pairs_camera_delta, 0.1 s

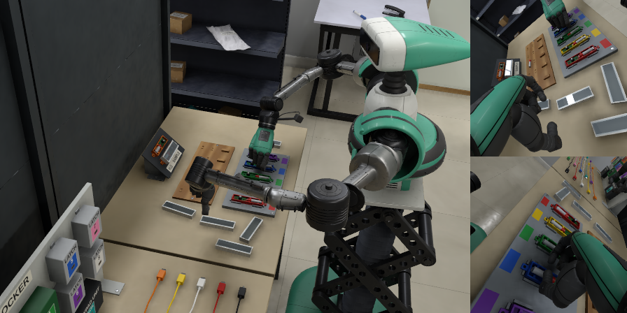R 100 39 1838, -6 82 57, -26 54 -80, 4, tips 17 33 105, 18 61 108, 7 44 73, -10 41 62, -21 38 56. L -79 140 1513, -6 82 57, -6 57 -82, 25, tips 16 -19 106, 16 -74 108, 7 -44 74, -10 -40 66, -21 -39 59. Base. Camera 1946, 6 -82 -57

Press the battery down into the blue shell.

R: position x=+0 y=+11 z=+7 grip=+1 thumb thumb_x=+0 thumb_y=+0 thumb_z=+1 index index_x=+0 index_y=+0 index_z=+0 middle middle_x=+0 middle_y=+0 middle_z=+0 ring ring_x=+0 ring_y=+0 ring_z=+2 little little_x=+0 little_y=+0 little_z=+1 | L: position x=+0 y=+0 z=+0 grip=+1 thumb thumb_x=+0 thumb_y=+1 thumb_z=+0 index index_x=+0 index_y=+0 index_z=+0 middle middle_x=+0 middle_y=+0 middle_z=+0 ring ring_x=+0 ring_y=+0 ring_z=+0 little little_x=+0 little_y=+0 little_z=+0 | base forward=+0 left=+0 turn_left=+0.0
